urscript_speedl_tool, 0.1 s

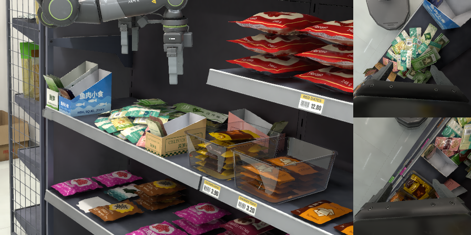R 14 287 1575, 8 100 3, 13 -4 99, 110. L -143 281 1993, 4 100 -4, 23 3 97, 102. Camera 1287, 1 25 97, 100 -5 0

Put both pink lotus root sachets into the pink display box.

speedl(in_tool([0.030, -0.169, -0.034, -0.14, -0.15, -0.04]), a=5) # right
rq_move(0) # right
speedl(in_tool([-0.081, -0.071, 0.026, 0.17, -0.13, 0.75]), a=5) # left
rq_move(112) # left
